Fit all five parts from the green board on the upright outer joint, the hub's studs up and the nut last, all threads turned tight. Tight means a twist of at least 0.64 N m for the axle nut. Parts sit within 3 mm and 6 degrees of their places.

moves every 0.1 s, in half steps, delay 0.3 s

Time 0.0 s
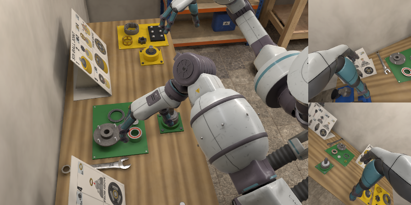C549 R530675509500600500404500471119t521486652i530630654m506630655e613698576 L498675377500600500596500529119t521514652i530370654m506370654e576652286

hold
B500501500
B500505500
B499511500
B498517500
B498522500
B498526500
B498530500
B498533500
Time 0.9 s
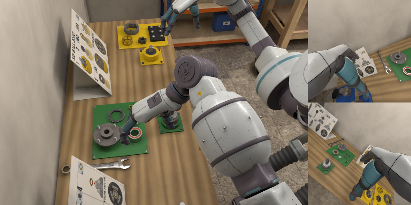C549 R531675505500600500404500471119t521486652i530630654m506630655e615698572 L499675374500600500596500529119t521514652i530370654m506370654e577652282

B497534500
B497536500
B497536500
B497536500
B497535500
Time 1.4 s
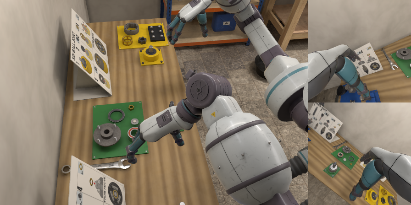C549 R538675490500600500404500471119t521486652i530630654m506630655e621698557 L505675358500600500596500529119t521514652i530370654m506370654e583652267

B498533500
B498530500
B498526501
B498522500
B499517500
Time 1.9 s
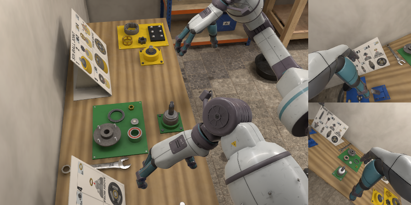C549 R544675473500600500404500471119t521486652i530630654m506630655e627698539 L512675342500600500596500529119t521514652i530370654m506370654e590652249

B499512500
B499507500
hold
hold
hold
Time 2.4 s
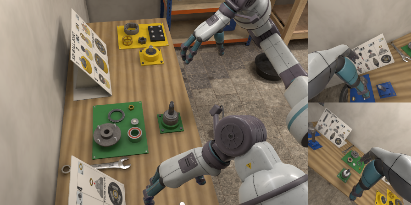C549 R549675461500600500404500471119t521486652i530630654m506630655e631698529 L516675329500600500596500529119t521514652i530370654m506370654e594652239

hold
hold
hold
hold
hold
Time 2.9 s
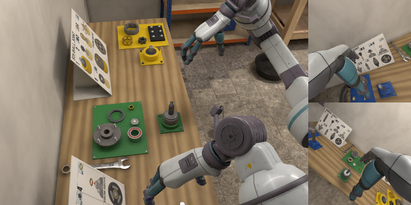C549 R549675461500600500404500471119t521486652i530630654m506630655e632698528 L516675330500600500596500529119t521514652i530370654m506370654e595652238

hold
hold
Ri502500500m501500500
Ri503500500m502500500
Ri503500500m503500500
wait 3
